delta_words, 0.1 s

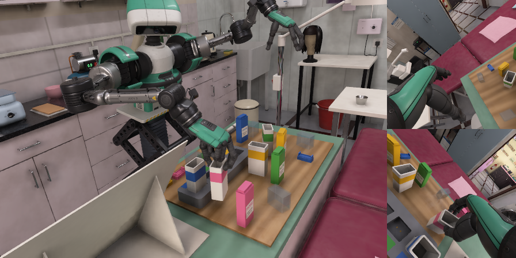R 33 401 664, 1 100 -1, 94 -1 -34, 29, tips 15 25 124, 23 69 125, 6 69 125, -10 40 58, -21 40 53. L 327 182 1114, 0 100 -1, -80 0 60, 96, tips 15 12 123, 21 -106 124, 4 -106 125, -13 -107 122, -28 -104 102. Base. Camera 546, -3 40 91, 100 9 0

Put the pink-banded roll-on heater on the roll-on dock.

R right 8 up 22 away 46 cw 5 close 15t502520494i499491498m500491497r499501499l500500499 L away 1 tipaway 0 B500500500
